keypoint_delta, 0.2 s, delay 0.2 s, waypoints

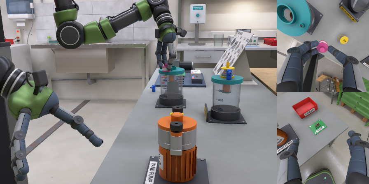R -139 222 457, 53 68 -51, -69 0 -72, 126, tips 0 -75 146, 12 74 147, -12 74 147. L 99 169 1055, -1 100 1, 35 1 -94, 23, tips 0 21 145, 12 -20 146, -12 -18 146. Base. Camera 351, -1 25 97, 100 2 0

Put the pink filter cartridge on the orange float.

R500500499500500501499501501 L521473567498499516500500485t500493497i500505499m500506498 B500500500
